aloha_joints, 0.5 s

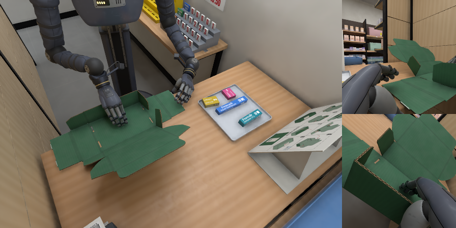R joints -4 14 -33 119 -6 -65 21, 425 -55 8, 14 4 -99, 94 31 15, 96, tips 16 -8 123, 21 105 124, 4 106 126, -13 107 122, -28 103 103. L joints -28 13 12 102 113 -44 -66, 388 207 12, 42 -73 -55, -82 -3 -58, 96, tips 15 12 123, 21 -106 124, 4 -106 126, -13 -106 122, -28 -103 103. Torso joints 731. Base. Camera 1011 -13 734, -58 20 -79, 28 96 4
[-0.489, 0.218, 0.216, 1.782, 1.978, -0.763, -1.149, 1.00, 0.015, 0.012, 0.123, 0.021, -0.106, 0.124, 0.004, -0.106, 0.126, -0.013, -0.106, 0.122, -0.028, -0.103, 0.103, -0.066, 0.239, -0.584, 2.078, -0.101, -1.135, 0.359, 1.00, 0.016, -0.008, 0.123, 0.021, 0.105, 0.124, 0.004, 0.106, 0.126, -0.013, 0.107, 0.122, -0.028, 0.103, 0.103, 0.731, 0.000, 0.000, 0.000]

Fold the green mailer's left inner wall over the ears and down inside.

[-0.439, 0.342, 0.134, 1.871, 1.921, -0.669, -0.812, 1.00, 0.015, 0.012, 0.123, 0.021, -0.106, 0.124, 0.004, -0.105, 0.126, -0.013, -0.106, 0.121, -0.028, -0.104, 0.102, -0.046, 0.233, -0.582, 2.039, -0.064, -1.180, 0.350, 0.88, 0.016, -0.008, 0.123, 0.021, 0.106, 0.124, 0.004, 0.089, 0.128, -0.012, 0.106, 0.122, -0.028, 0.105, 0.102, 0.730, 0.000, 0.000, 0.000]
